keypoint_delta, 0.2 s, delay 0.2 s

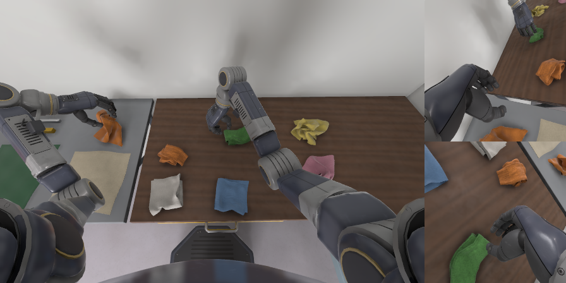R 49 577 427, 40 91 10, -88 41 -24, 22, tips 15 28 124, 21 65 125, 4 65 125, -13 66 122, -28 67 109. L -371 469 391, 19 97 15, -75 25 -61, 40, tips 15 -19 125, 21 -74 126, 4 -75 125, -12 -75 122, -28 -77 109. Base. Head 0 57. Camera 1471, 0 84 54, 100 0 0

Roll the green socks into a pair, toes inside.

R547480514459524493447509485t500499500i500500500m500501500r500500500l500500500 L500500500503499503496501497t500500500i500500500m500500500r500499500l500499500
